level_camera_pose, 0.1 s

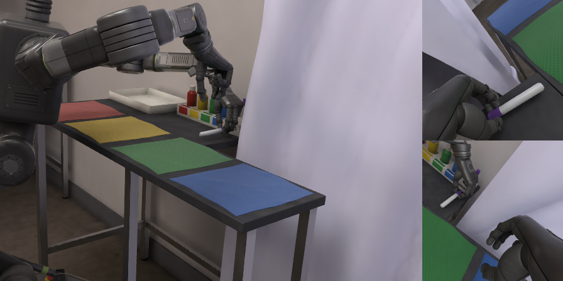R 15 258 1301, 0 100 1, 71 0 70, 31, tips 14 24 124, 23 70 125, 7 70 125, -10 40 66, -21 39 59. L 69 414 1568, -4 100 -4, -62 1 78, 12, tips 15 -33 124, 24 -61 125, 7 -61 125, -10 -42 56, -22 -42 51. Base. Camera 445, 2 28 96, 100 -7 0
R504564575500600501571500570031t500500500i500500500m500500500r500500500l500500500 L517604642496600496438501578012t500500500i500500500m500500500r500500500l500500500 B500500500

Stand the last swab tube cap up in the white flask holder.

Ri500499500m500499500 L516595642503600500439502579000t501483494i499508497m499509496
